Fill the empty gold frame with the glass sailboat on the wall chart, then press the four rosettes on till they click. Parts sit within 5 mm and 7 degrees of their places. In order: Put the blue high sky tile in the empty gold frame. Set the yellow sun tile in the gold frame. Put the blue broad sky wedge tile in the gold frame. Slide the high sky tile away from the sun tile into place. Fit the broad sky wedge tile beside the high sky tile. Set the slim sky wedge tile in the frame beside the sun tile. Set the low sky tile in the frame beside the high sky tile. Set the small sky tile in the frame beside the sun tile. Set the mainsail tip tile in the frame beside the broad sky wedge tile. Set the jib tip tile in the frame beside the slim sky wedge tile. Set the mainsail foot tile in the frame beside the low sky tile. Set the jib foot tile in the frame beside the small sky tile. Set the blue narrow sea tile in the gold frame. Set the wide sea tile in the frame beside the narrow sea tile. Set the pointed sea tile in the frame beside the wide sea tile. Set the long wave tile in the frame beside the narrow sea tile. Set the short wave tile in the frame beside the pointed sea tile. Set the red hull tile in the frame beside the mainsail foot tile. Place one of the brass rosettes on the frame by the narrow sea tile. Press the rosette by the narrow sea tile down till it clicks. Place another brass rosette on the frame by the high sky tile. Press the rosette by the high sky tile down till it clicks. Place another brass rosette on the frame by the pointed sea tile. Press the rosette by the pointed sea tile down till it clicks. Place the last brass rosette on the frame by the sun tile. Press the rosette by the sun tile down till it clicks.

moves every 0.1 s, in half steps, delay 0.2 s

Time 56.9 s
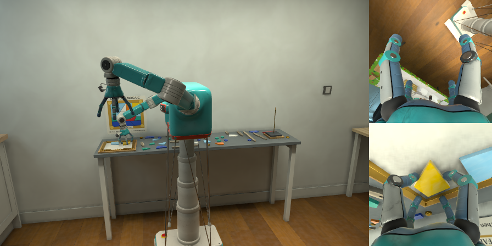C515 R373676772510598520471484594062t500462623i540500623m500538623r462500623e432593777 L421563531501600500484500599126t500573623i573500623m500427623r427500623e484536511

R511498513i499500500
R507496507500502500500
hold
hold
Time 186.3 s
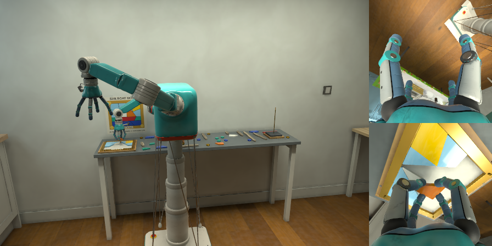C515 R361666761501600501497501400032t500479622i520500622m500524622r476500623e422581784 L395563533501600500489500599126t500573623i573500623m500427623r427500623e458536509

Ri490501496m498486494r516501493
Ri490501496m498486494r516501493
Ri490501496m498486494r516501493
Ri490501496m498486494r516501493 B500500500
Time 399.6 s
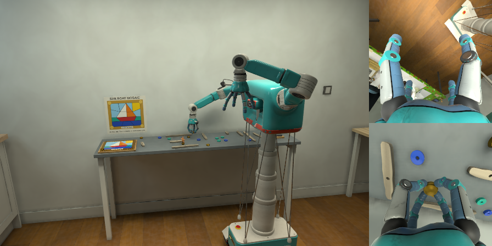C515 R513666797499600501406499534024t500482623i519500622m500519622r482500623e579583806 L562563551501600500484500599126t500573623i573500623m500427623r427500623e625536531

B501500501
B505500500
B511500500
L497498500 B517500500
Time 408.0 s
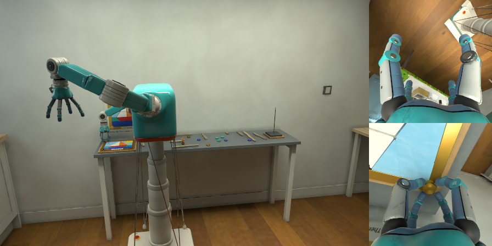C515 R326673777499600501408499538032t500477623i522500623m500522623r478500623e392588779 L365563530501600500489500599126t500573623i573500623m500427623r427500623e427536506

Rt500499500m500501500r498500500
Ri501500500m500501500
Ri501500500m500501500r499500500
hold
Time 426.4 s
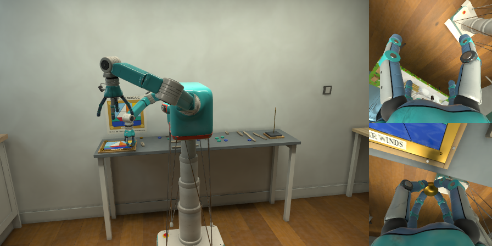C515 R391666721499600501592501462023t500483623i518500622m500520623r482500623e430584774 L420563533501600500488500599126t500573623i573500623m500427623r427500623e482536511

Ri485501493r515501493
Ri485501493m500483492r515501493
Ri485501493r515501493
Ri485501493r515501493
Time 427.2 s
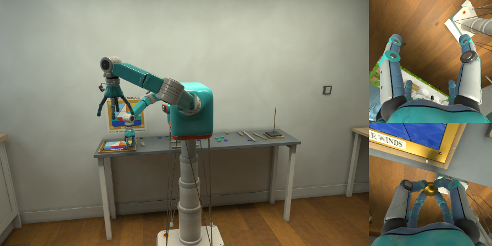C515 R391666721499600501592501462023t500483623i518500622m500520623r482500623e430584774 L420563533501600500488500599126t500573623i573500623m500427623r427500623e482536511

R492496563500502500500i485502493r515502493
R490498576i485502493r515502493
R492496566i485502493r515502493
R494496543i485502493r515502493
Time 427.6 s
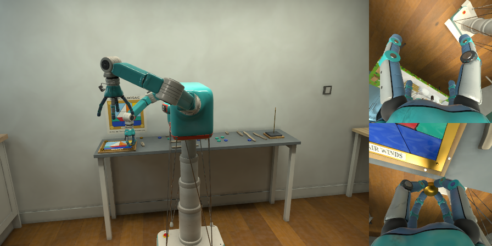C515 R389666731499600501592501461023t500483623i518500622m500520623r482500623e434581779 L420563533501600500488500599126t500573623i573500623m500427623r427500623e482536511

R498496520i485502493r515502493
Ri485502493r515502493
Ri485502493r515502493
Ri485502493r515502493
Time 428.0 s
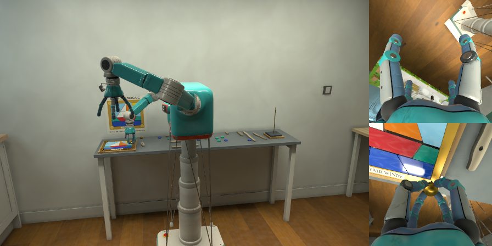C515 R388666738499600501592501461023t500483623i518500622m500520623r482500623e436579781 L420563533501600500488500599126t500573623i573500623m500427623r427500623e482536511

Ri485502493r515502493
Ri485502493r515502493
Ri485502493r515502493
Ri485502492r515502493
R503500500i485502492r515502493
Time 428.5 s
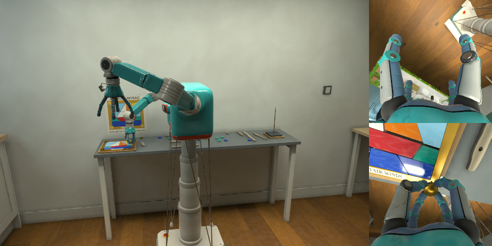C515 R388666738499600501592501461023t500483623i518500622m500520623r482500623e436579781 L420563533501600500488500599126t500573623i573500623m500427623r427500623e482536511

R506512495i485502492r515502493
R509522491i485502493r515502493
R505526493i485502493r515502493
R502524497i485502493r515502493
R503514500i485502493r515502493
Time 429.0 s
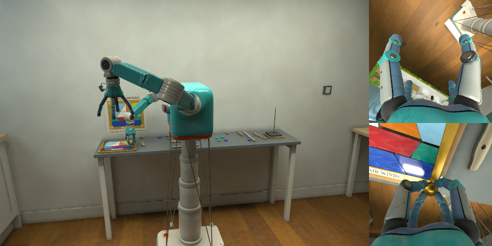C515 R389670737499600501592501461023t500483623i518500622m500520623r482500623e436582780 L420563533501600500488500599126t500573623i573500623m500427623r427500623e482536511

Ri485502493r515502493
Ri485502493r515502493
Ri485502493r515502493
Ri485502493r515502493
Ri485502493r515502493
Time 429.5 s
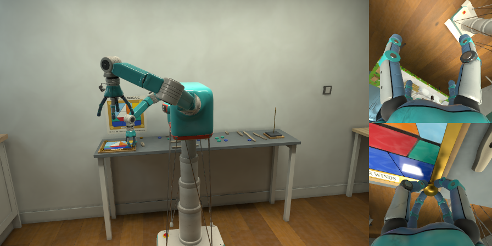C515 R389672737499600501592501461023t500483623i518500622m500520623r482500623e436583779 L420563533501600500488500599126t500573623i573500623m500427623r427500623e482536511

Ri485502493r515502493
Ri485502493r515502493
Ri485502493r515502493
R499498502i485502493r515502493
R499500502i485502493m500483491r515502493
R502504501i485502493r515502493
R502508501i485502493r515502493
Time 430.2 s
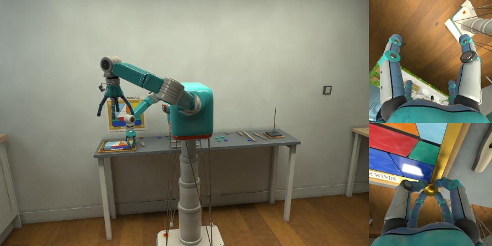C515 R389673737499600501592501461023t500483623i518500622m500520623r482500623e436583779 L420563533501600500488500599126t500573623i573500623m500427623r427500623e482536511

R502508501i485502493r515502494
R500506500i485502493r515502494
Ri485502493m500483492r515502493
Ri485502493r515502493
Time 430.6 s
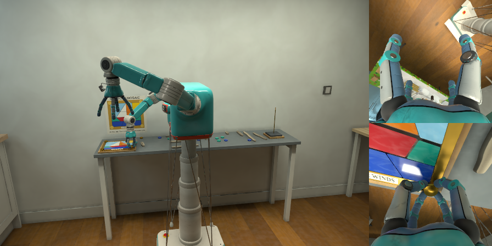C515 R389674737499600501592501461023t500483623i518500622m500519622r482500623e436584779 L420563533501600500488500599126t500573623i573500623m500427623r427500623e482536511

Ri485502493r515502493
Ri485502493r515502493
Ri485502493r515502493
Ri485502493r515502493
Ri485502493r515502493
Ri485502493r515502493
Rt500507497i489502496m500488495r511502496
R502498501t500502499i497500499m500496499r503500499
R502500501t500499500i501500500m500501500r499500500
Rt500498500i502500500m500502500r498500500
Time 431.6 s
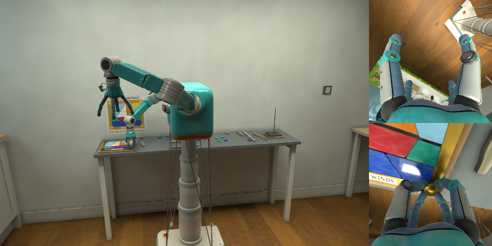C515 R389675737499600501592501461023t500483623i518500623m500520623r482500623e436585779 L420563533501600500488500599126t500573623i573500623m500427623r427500623e482536511

R500498500t500497500i503500500m500503500r497500500
R500488500
R501480498i501500500
R503476500
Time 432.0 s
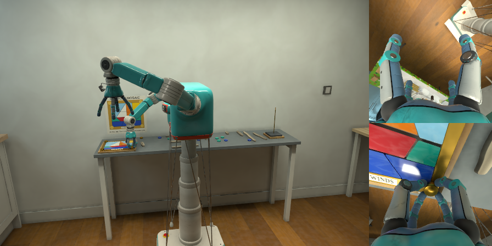C515 R389675737499600501592501461028t500481623i520500623m500523623r479500624e436585779 L420563533501600500488500599126t500573623i573500623m500427623r427500623e482536511

R502480501t500498500i501500500m500499500r499500500
R502488501
Rt500498500
Ri501500500
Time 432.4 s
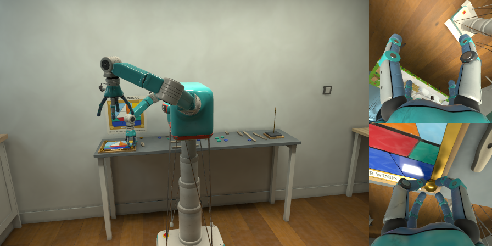C515 R389671737499600501592502461031t500479623i522500623m500524623r478500624e436583780 L420563533501600500488500599126t500573623i573500623m500427623r427500623e482536511

hold
Rt500505500i496500500m500495500r506500499
Rt500512500i489500500m500488500r512500499
Ri489500500
Rt500502499i496500499m500496499r504500499
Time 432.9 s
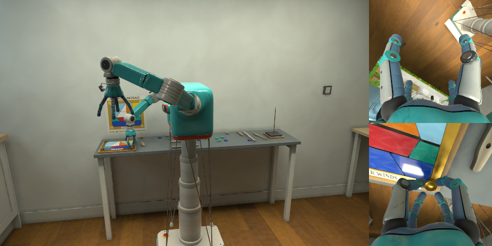C515 R389671737499600501592501461024t500482623i520500623m500519623r481500623e436582780 L420563533501600500488500599126t500573623i573500623m500427623r427500623e482536511

Rt500506497i490500496m500490495r510500496
Rt500502499i498500499m500497499r502500499
Rt500506498i493500497m500492497r507500497
Rt500507497i490500495m500490495r509500495
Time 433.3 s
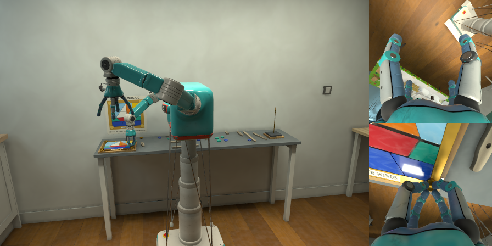C515 R389671737499600501592501461006t500490621i510500621m500509621r491500621e436582780 L420563533501600500488500599126t500573623i573500623m500427623r427500623e482536511

Rt500509496i488500493m500488493r512500493
Rt500497503i503500503m500503503r497500503
Rt500498501i501500501m500500501r499500501
Rt500497501i505500502m500504502r495500502
Rt500499501i502500501m500502501r498500501
R500498500
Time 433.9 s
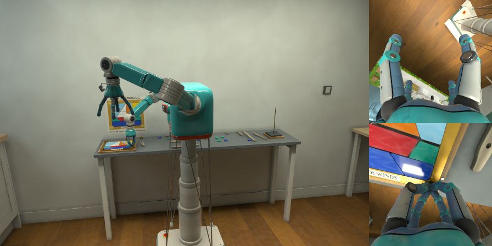C515 R389671737499600501592501461006t500490622i510500622m500509622r490500622e436582780 L420563533501600500488500599126t500573623i573500623m500427623r427500623e482536511

Ri500500501r500500501
hold
R501500498
R503502500
R502506501
R502508501
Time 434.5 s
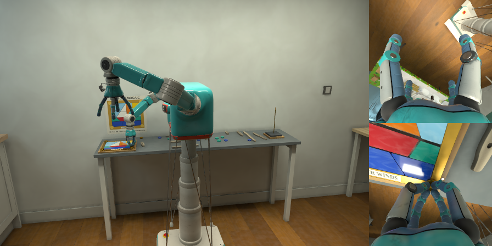C515 R389671737499600501592501461008t500490623i511500623m500510623r489500623e436583780 L420563533501600500488500599126t500573623i573500623m500427623r427500623e482536511

R502512501
R500514503
R500516503
R500516503
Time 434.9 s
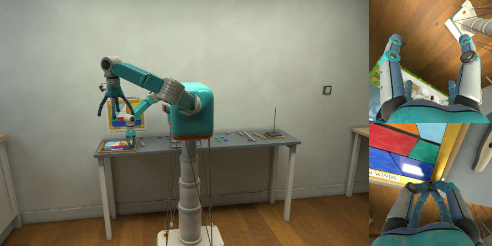C515 R389672737499600501592502461007t500490623i511500623m500510622r489500623e436583779 L420563533501600500488500599126t500573623i573500623m500427623r427500623e482536511

hold
Rm500501502
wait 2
R502486511500506500500t500495500i505500500m500507502r495500501
R503460524500514500500t500486500i515500500m500517502r484500501
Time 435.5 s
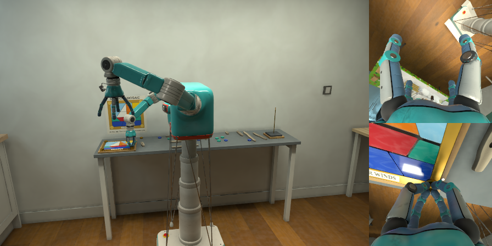C515 R389672737499600501592501461007t500490623i511500623m500510622r489500623e436583779 L420563533501600500487500599126t500573623i573500623m500427623r427500623e482536511

R506450551502534501500t500482500i520500500m500522500r478500500
R512462580502554501500t500484499m500516499r484500499
R516482605499570502500
R515496619499578502500t500496500i504500500m500503500r497500500
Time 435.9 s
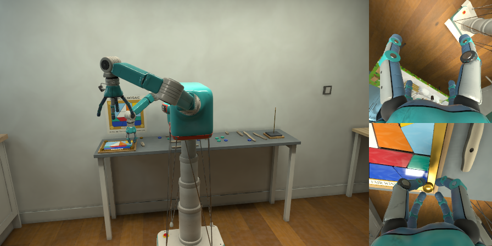C515 R390665745499600502584502445038t500475623i525500623m500526624r474500623e439579783 L420563533501600500488500599126t500573623i573500623m500427623r427500623e482536511

R515500624499580502500e542468527
R515500624499580502500
R515498624499582502500
R516500622500580500500
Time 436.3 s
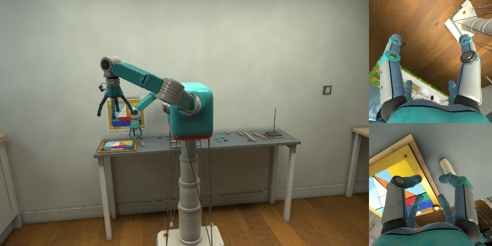C515 R393665774499600501533501406049t500469623i531500623m500531623r469500623e451570791 L420563533501600500487500599126t500573623i573500623m500427623r427500623e482536511

R514500621502578501500
R514500611502572501500
R512500580502552501500
R507500552500534500500
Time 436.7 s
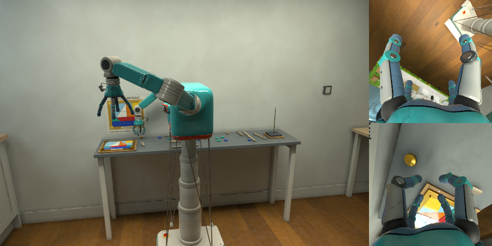C515 R396665799499600501476501403049t500469623i531500623m500531623r469500623e456570794 L420563534501600500488500599126t500573623i573500623m500427623r427500623e482536511

R503498524500516500500
hold
hold
hold
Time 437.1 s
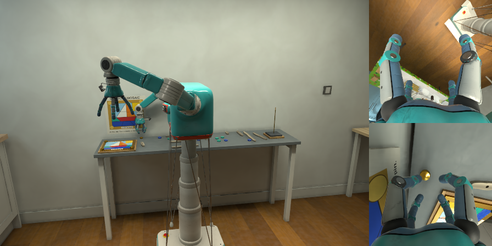C515 R397665806499600501461501408049t500469623i531500623m500531623r469500623e456571794 L420563534501600500488500599126t500573623i573500623m500427623r427500623e482536511

hold
R501506508t500502499i498500499m500496499r503500499
R501514516t500506498i492500498m500491497r508500498
R502528511t500502500i498500500m500497500r502500500
R499540504t500505499i493500498m500493498r507500498
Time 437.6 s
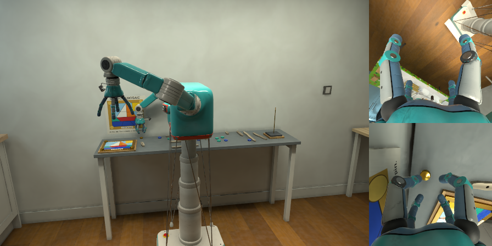C515 R397666807499600502461501408047t500470623i530500623m500530623r470500623e456572793 L420563533501600500488500599126t500573623i573500623m500427623r427500623e482536511

R500548503t500500501i500500501m500499500r501500500
R502544501t500499501i502500501m500502501r498500501
R502532501
R500520500
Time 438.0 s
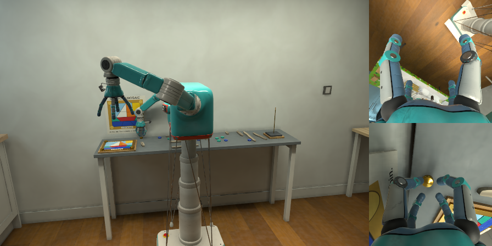C515 R397675808499600501461501408037t500473622i525500622m500524622r475500622e453580791 L420563533501600500488500599126t500573623i573500623m500427623r427500623e482536511

R500508500
Rm500501500
hold
hold
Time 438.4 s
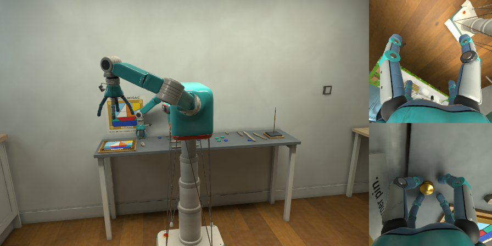C515 R397680808499600501461501408042t500472623i528500623m500527623r472500623e453582790 L420563533501600500487500599126t500573623i573500623m500427623r427500623e482536511

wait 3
R500498500
hold
hold
Rt500503500i497500500m500498500r502500500
Rt500504499i495500499m500495499r505500499
Rt500502500i498500500m500498500r502500500
Rt500504499i495500499m500495499r505500499
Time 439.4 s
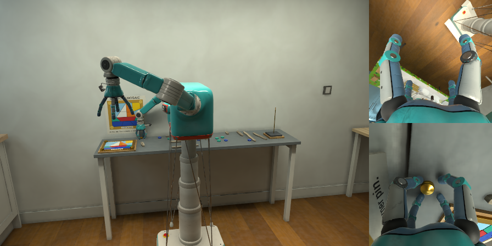C515 R397680808499600502461501408041t500473623i527500623m500527623r473500623e453583790 L420563533501600500488500599126t500573623i573500623m500427623r427500623e482536511

Rt500499500i501500500m500501500r500500501
R500500500t500499500
Ri502500501
R500500500r499500500
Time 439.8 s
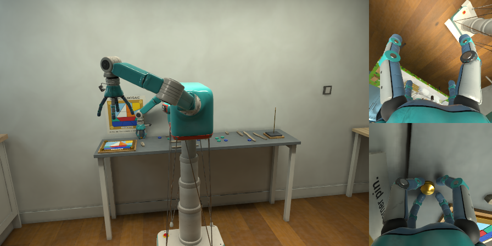C515 R397680808499600502461501408036t500475623i524500622m500524623r475500623e452583790 L420563533501600500488500599126t500573623i573500623m500427623r427500623e482536511

hold
hold
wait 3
R499498504
R498498506
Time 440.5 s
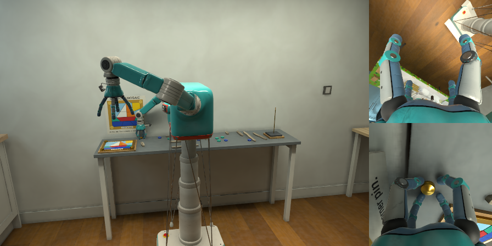C515 R397680808499600501461501408038t500474623i526500623m500526623r474500623e452583790 L420563533501600500488500599126t500573623i573500623m500427623r427500623e482536511

R498498506
hold
hold
Ri499500500
